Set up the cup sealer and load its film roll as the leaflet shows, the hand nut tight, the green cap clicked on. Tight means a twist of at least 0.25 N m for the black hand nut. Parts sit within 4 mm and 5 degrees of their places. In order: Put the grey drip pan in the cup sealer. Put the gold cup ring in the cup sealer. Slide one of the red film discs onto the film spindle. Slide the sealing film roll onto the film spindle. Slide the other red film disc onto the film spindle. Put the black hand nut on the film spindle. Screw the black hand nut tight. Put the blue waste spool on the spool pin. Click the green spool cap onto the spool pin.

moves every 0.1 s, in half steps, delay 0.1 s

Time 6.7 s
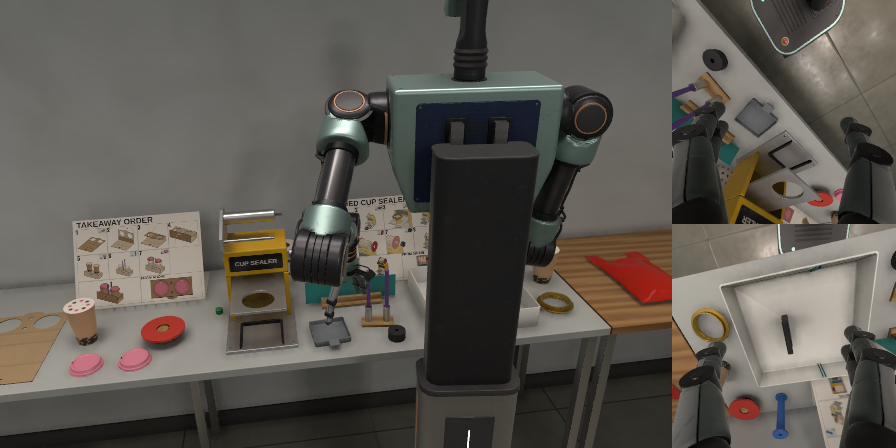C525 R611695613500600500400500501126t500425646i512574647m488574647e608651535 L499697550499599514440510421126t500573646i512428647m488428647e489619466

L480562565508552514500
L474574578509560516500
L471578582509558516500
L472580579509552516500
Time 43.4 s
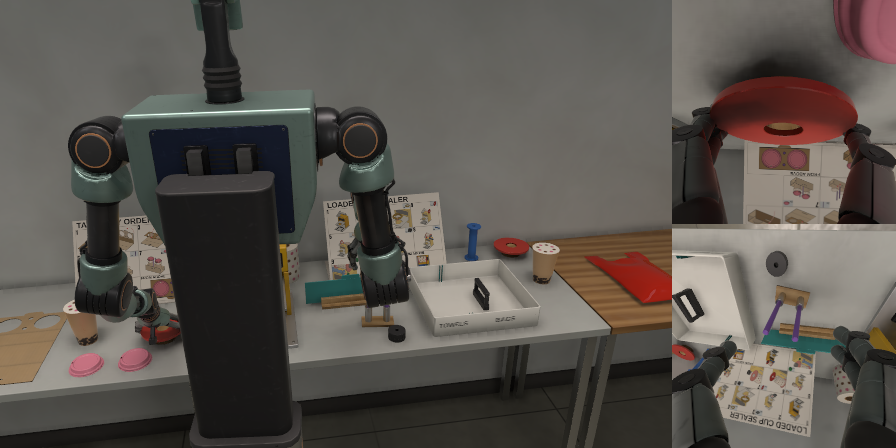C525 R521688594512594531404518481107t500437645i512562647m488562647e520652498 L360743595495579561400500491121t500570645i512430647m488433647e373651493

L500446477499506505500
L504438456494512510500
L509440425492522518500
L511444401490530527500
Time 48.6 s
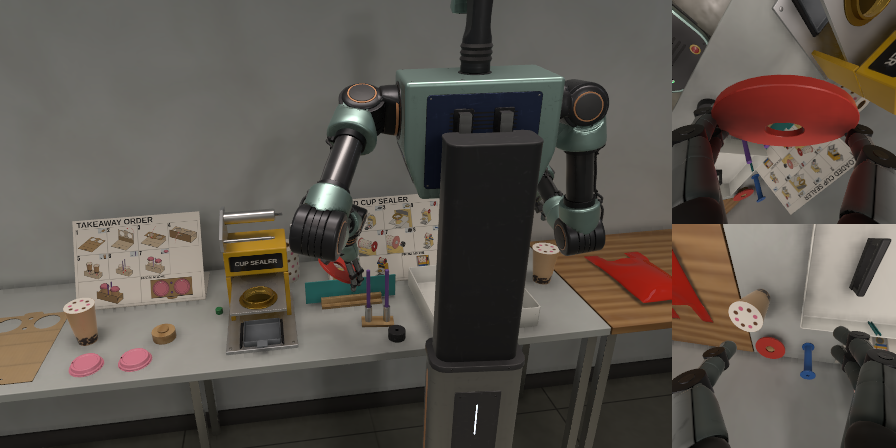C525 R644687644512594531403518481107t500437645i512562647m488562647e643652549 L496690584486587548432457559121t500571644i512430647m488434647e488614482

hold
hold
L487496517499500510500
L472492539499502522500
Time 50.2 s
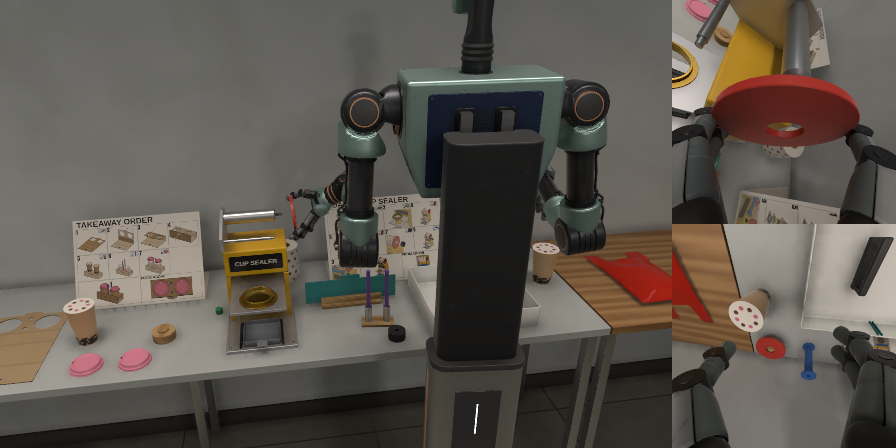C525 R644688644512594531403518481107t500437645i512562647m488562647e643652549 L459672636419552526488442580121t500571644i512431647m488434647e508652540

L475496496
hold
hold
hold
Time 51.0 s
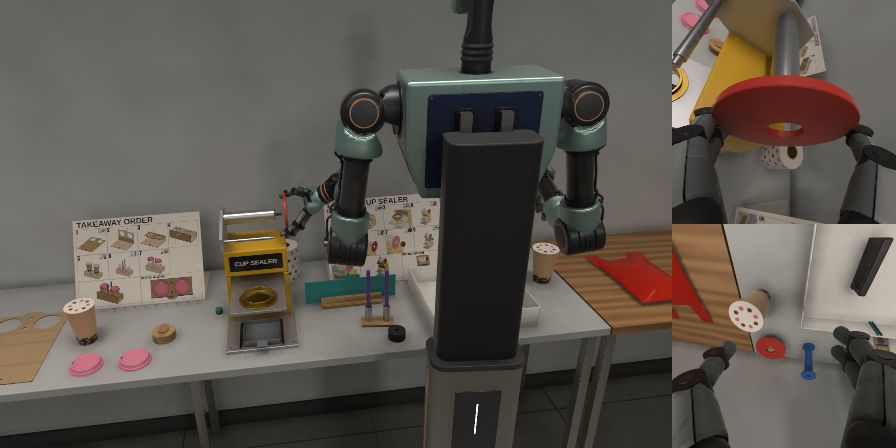C525 R644687644512594531403518481107t500437645i512562647m488562647e643652549 L455671636418551525489443581121t500571644i512431647m488434647e501652542

hold
hold
L487496494500498504500
L472494488500496507500
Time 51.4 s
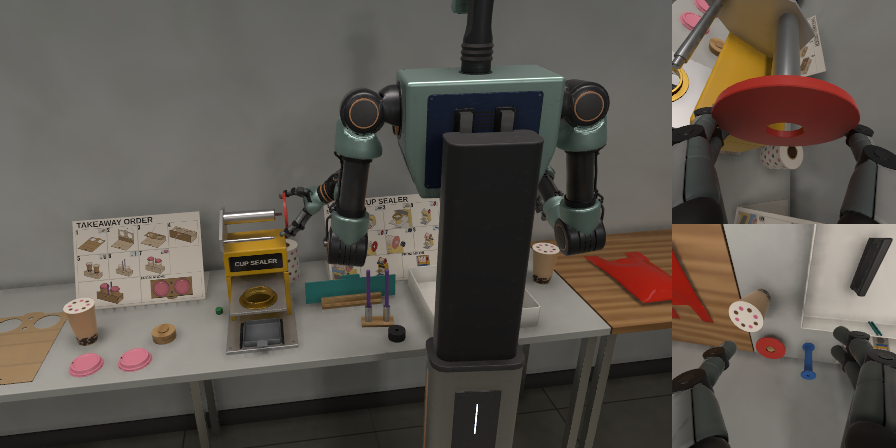C525 R644687644512594531403518481107t500437645i512562647m488562647e643652549 L455671636418551525489443581121t500571644i512431647m488434647e501652542

L468494489500496504500
L470496492
L473498493
L470498492
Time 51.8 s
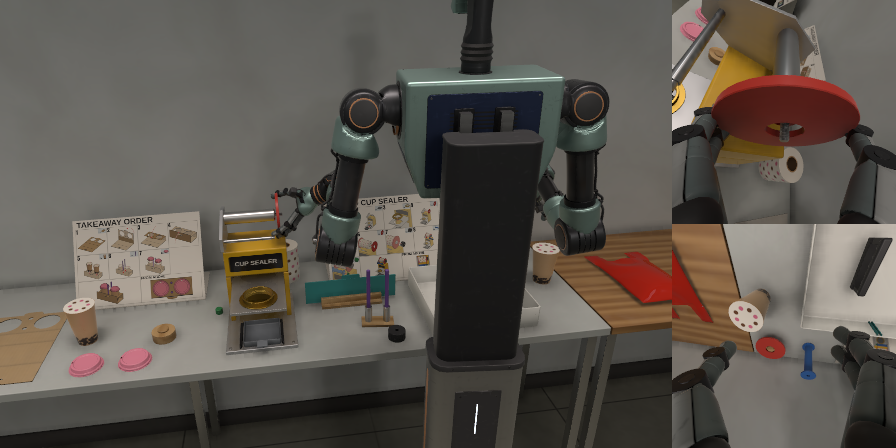C525 R644687644512594531403518481107t500437645i512562647m488562647e643652549 L447670634416548523489442581121t500571644i512431647m488434647e493650541

L457498493
L441498490
L429496486t500468505i500514504m500544502
L425496486
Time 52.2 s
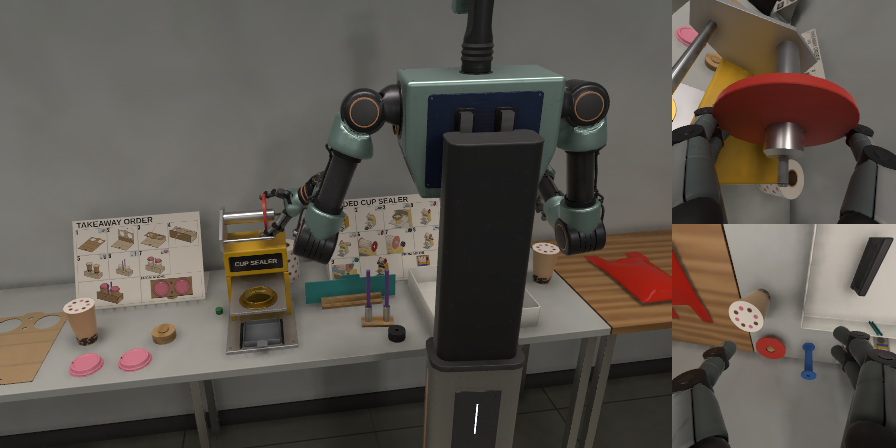C525 R644688644512594531403518481107t500437645i512562647m488562647e643652549 L438671633416548523489442581121t500571644i512431647m488434647e483647540

L423496487
L427496487
L440496489
L454496490
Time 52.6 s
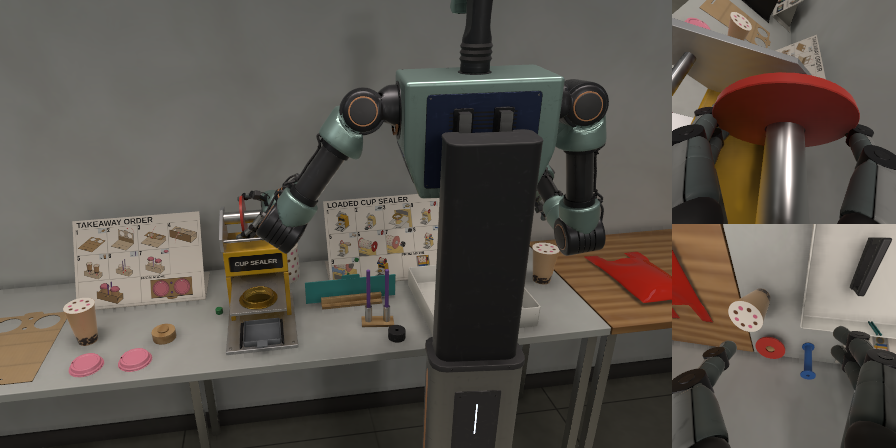C525 R644687644512594531403518481107t500437645i512562647m488562647e643652549 L421671631416548523489442581121t500571644i512431647m488434647e464637538

L475496494
L493496495
hold
Li500513504m500543502
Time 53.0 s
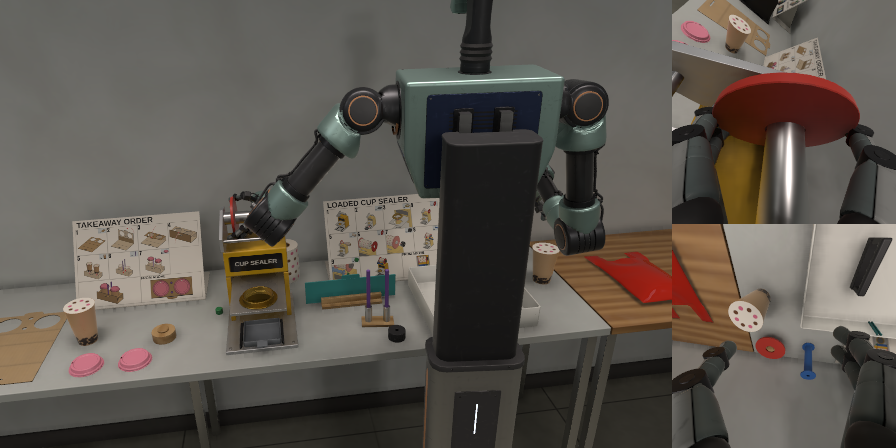C525 R644687644512594531403518481107t500437645i512562647m488562647e643652549 L416671630416549523489442581121t500571644i512432647m488434647e458631538

Lt500476505i500509503m500532504
L501496497t500492502i500503501m500511502
Lt500501500i500500501m500499500
Lt500502500i500499500m500498500
L503496498t500502501i500498501m500497501
L506496499t500503501i500497500m500497501
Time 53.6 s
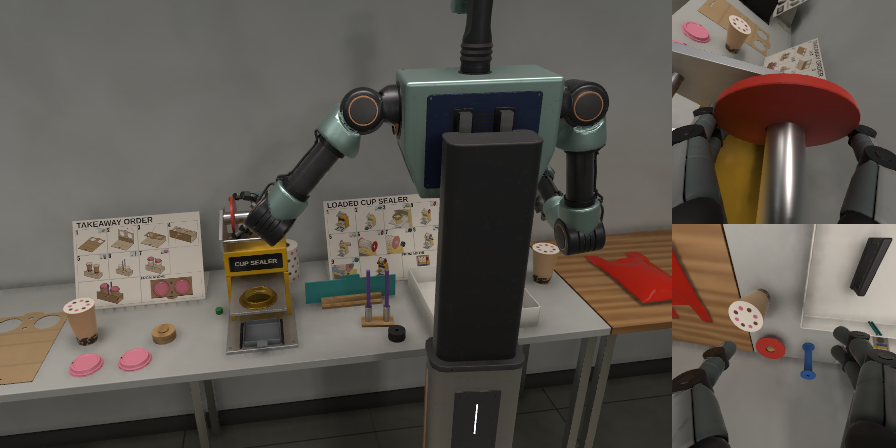C525 R644687644512594531403518481107t500437645i512562647m488562647e643652549 L416671630416548523489442581126t500575643i512428647m488431647e458631538

L511496498t500506499i500491496m500490497
L526498501500498500500t500506498i500491495
L541498504499496498500t500503499i500494496m500494497
L541498504500494496500i500500499
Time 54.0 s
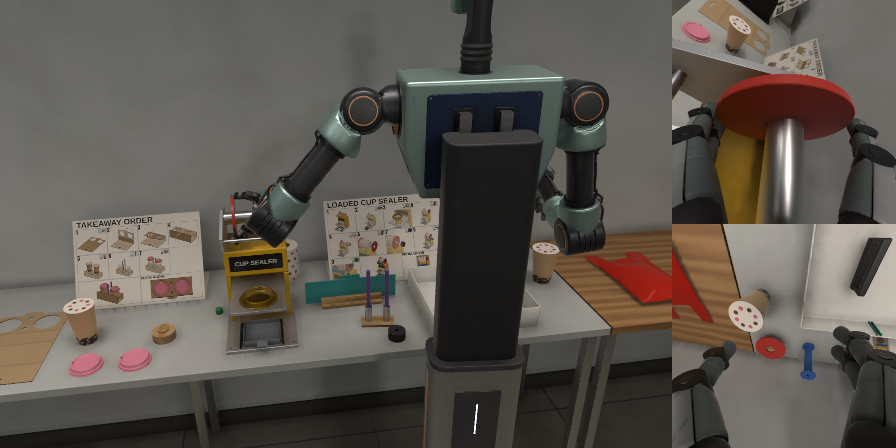C525 R644687644512594531403518481107t500437645i512562647m488562647e643652549 L418670630416548523489442581126t500580643i512421644m488423645e460633538

L529496502501492495500t500499500i500502501
L513496499501492495500i500502501
L503498498501496497500t500499500
hold
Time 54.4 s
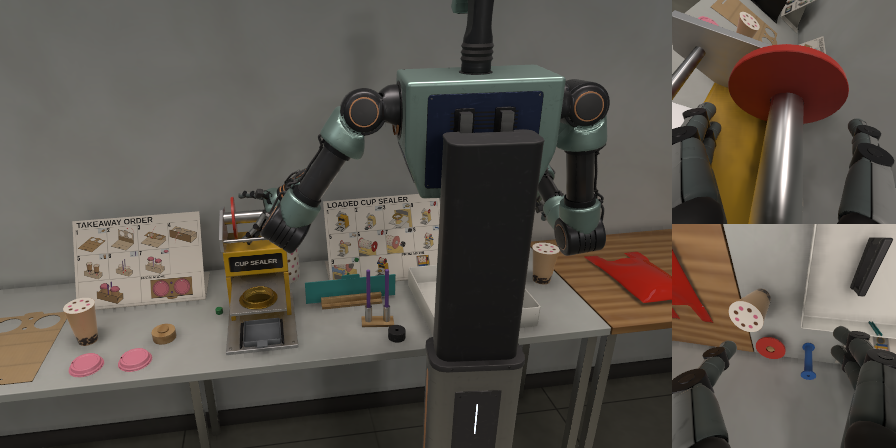C525 R644688644512594531403518481107t500437645i512562647m488562647e643652549 L425670631416552518482443580126t500580642i512420643m488421644e466638541

hold
Lt500496502i500503502m500504502
Lt500489503i500511503m500512503
Lt500489503i500511503
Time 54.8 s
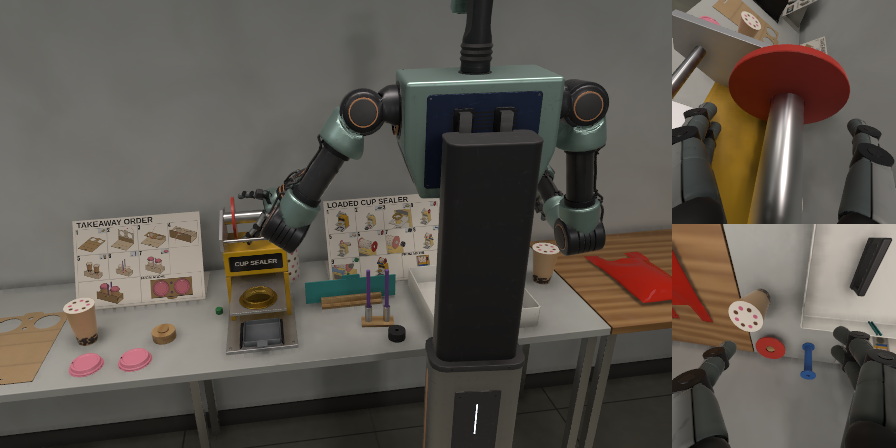C525 R644687644512594531403518481107t500437645i512562647m488562647e643652549 L425670631416552518482443580126t500579643i512421644m488421644e466638541

Li500510501m500510501
Li500513500m500512500
Lt500497500i500512500m500512500
Lt500491500i500512500m500512500
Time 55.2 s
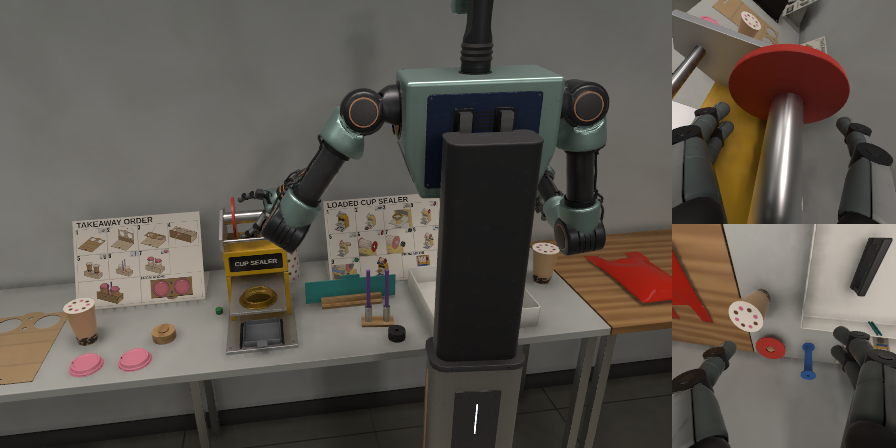C525 R644687644512594531403518481107t500437645i512562647m488562647e643652549 L425670631416552518482443580115t500569646i512436646m488436647e466638541

Lt500490500i500506500m500505500
Lt500491499i500506500m500505500
Lt500492499
Lt500500501i500504500m500503500
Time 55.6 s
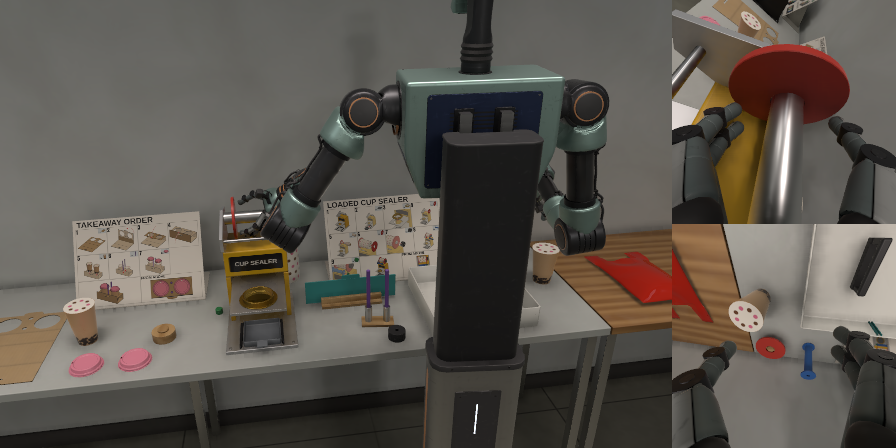C525 R644687644512594531403518481107t500437645i512562647m488562647e643652549 L425670631416552518482443580094t500558646i512447646m488447647e466638541

Lt500490501i500511500m500512500
Lt500497500i500500501m500501500
Lt500491499i500504500m500505500
L501498497t500501499i500495500m500495500
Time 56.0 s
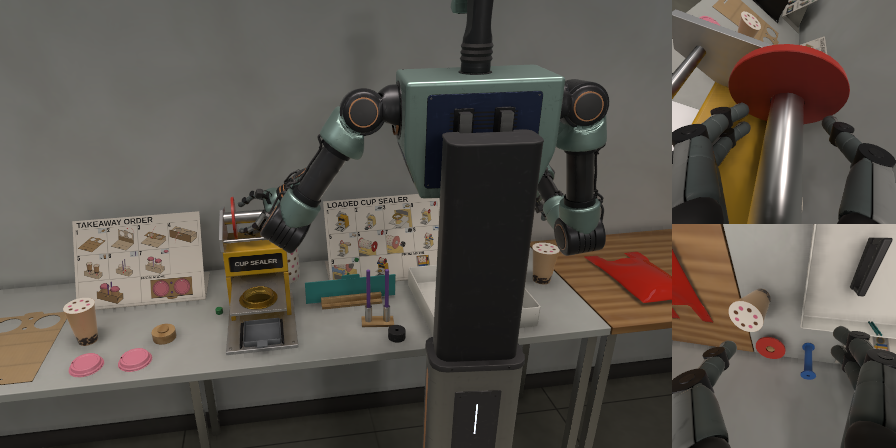C525 R644687644512594531403518481107t500437645i512562647m488562647e643652549 L425670631416552518482443580080t500551646i512453647m488454647e466638541

L491498496
L478498494
L468498493
L464498493m500499500
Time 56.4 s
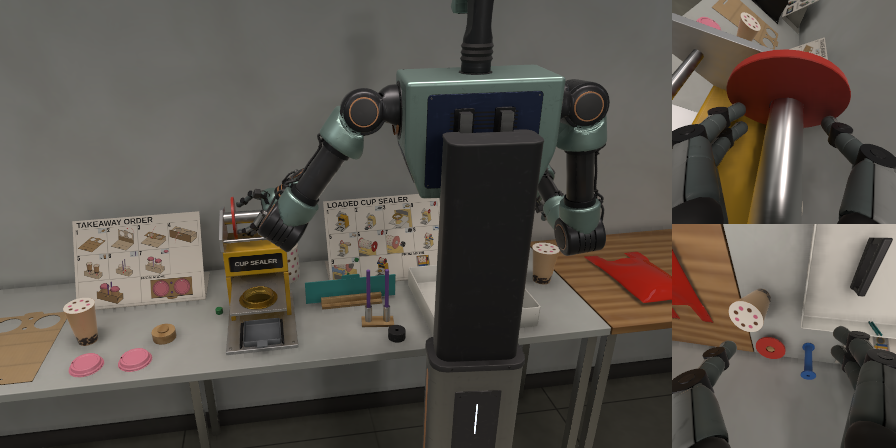C525 R644687644512594531403518481107t500437645i512562647m488562647e643652549 L421670631416552518482443580084t500551645i512450647m488450647e462635541

L471498494
L478498494
hold
hold
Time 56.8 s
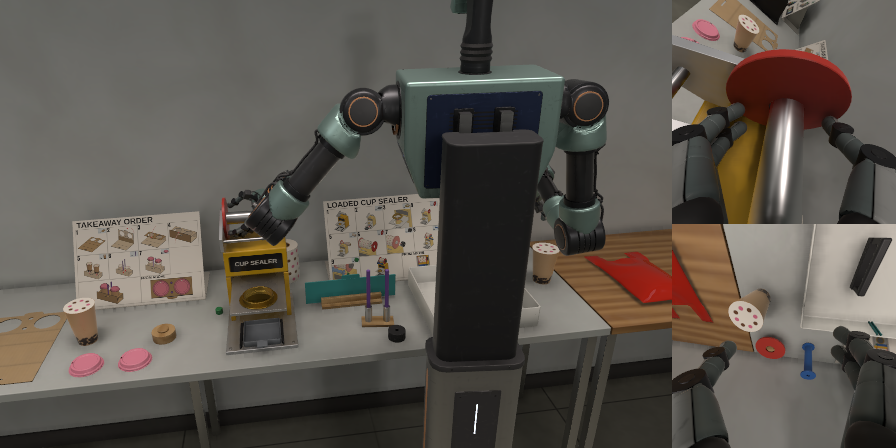C525 R644687644512594531403518481107t500437645i512562647m488562647e643652549 L416670630416552519483443580085t500551645i512449647m488450647e458632540

Lt500501500
hold
L498498497t500505500i500496500m500496500
L516492495t500516500i500486500m500487500
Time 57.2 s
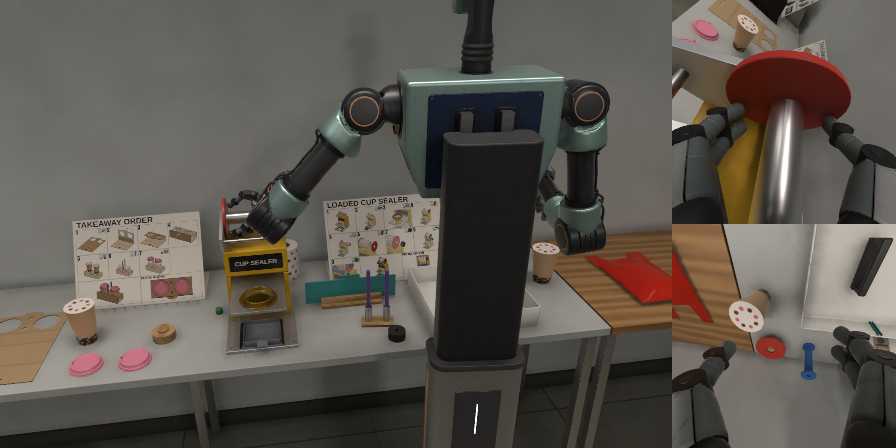C525 R644688644512594531403518481107t500437645i512562647m488562647e643652549 L416670630416552519483443580085t500551645i512449647m488450647e458631540

L535484493t500523499i500477499m500483500
L554476494t500514500i500484500m500485500
L567470491t500508500i500494500
L582464489t500502500i500501500
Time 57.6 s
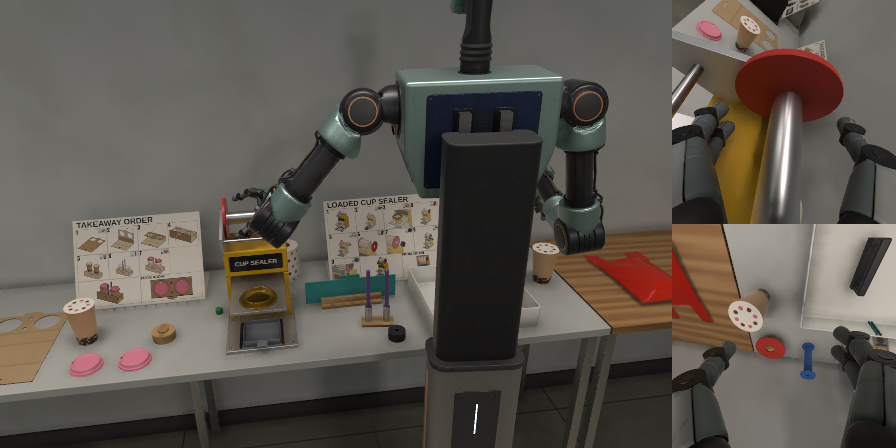C525 R644687644512594531403518481107t500437645i512562647m488562647e643652549 L422668629416552519482443580123t500571645i512429646m488433647e461634539

L592456488501502502500t500499500
L592444479504506502500
L578438466507510500500
L560442449510512501500
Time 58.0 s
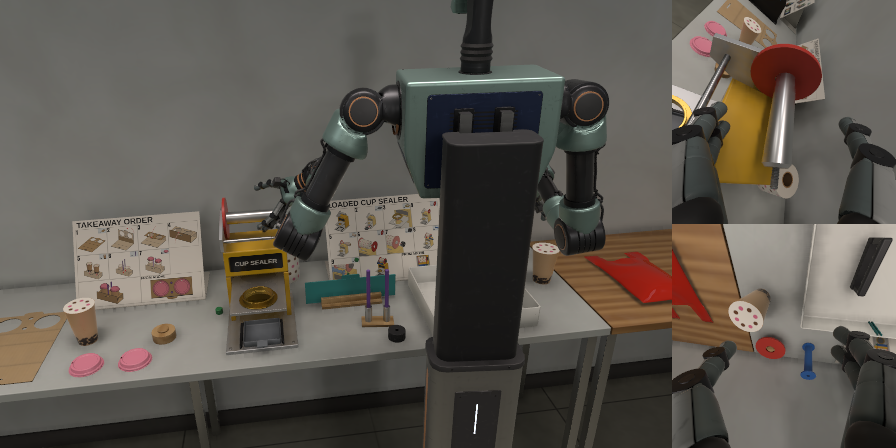C525 R644688644512594531403518481107t500437645i512562647m488562647e643652549 L443657626417551522485441579124t500571645i512430647m488430647e476643535

L549450437508512502500
L537462444505512501500
L523474464503508498500
L512486481502504499500
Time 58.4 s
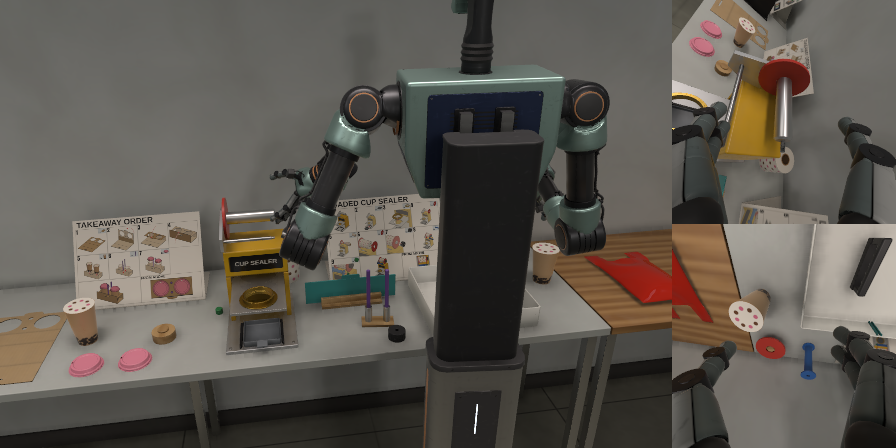C525 R644687644512594531403518481107t500437645i512562647m488562647e643652549 L453647615419549532492437577123t500571645i512430646m488430647e476640523

hold
hold
hold
hold
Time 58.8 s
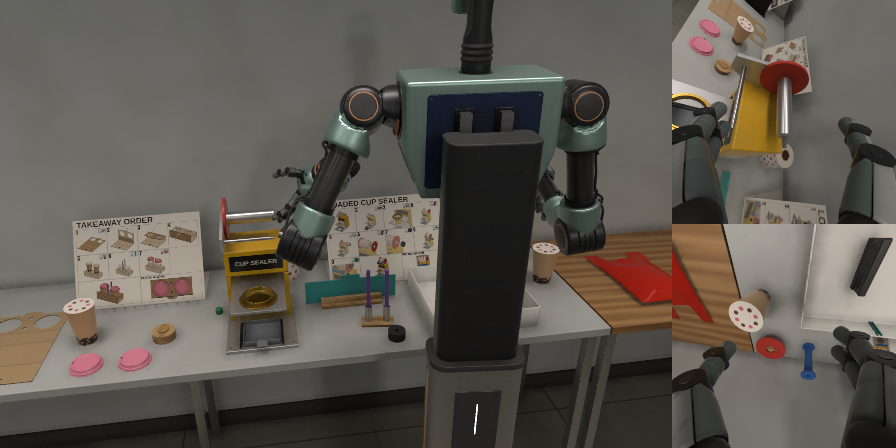C525 R644688644512594531403518481107t500437645i512562647m488562647e643652549 L454647614420549533493437577123t500571645i512430646m488430647e476640522

B506497500
B516492500
B528486500
B538480501
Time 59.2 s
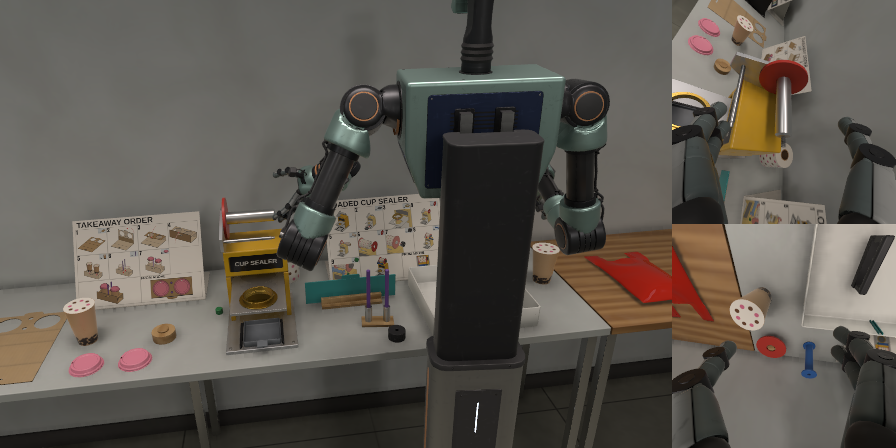C525 R645686647512594532404519481107t500437645i512562647m488562647e646652555 L455646616420549533493436577123t500571645i512430646m488430647e479640528

B547475501
B552473500
B556471500
B557471501
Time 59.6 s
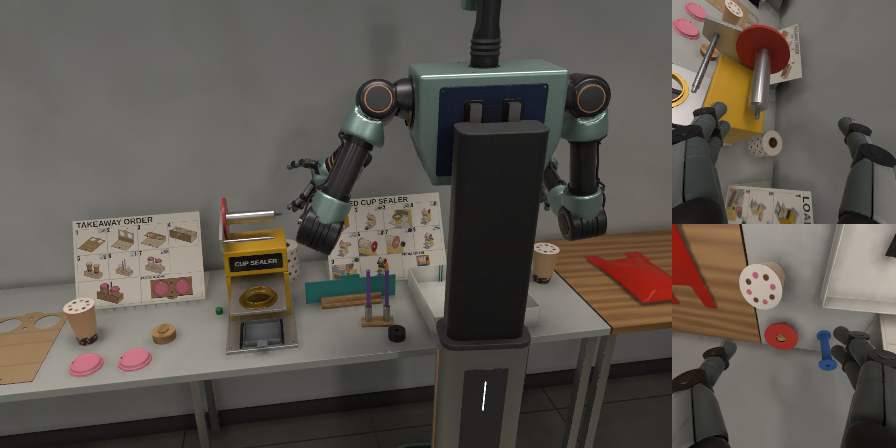C525 R657688670512594531403518481107t500437645i512562647m488562647e657652577 L466647639420549533493437577123t500571645i512430646m488430647e490640550

B556471501
B553473501
B545477500
B537480500
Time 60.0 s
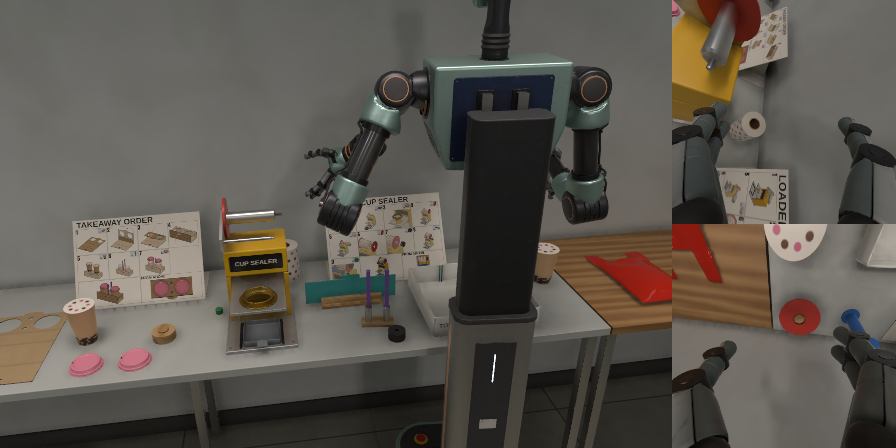C525 R666688691512594531404518481107t500437645i512562647m488562647e666652595 L476647660419549533493437577123t500571645i512430646m488430647e499640568

B528485500
B516492501
hold
hold
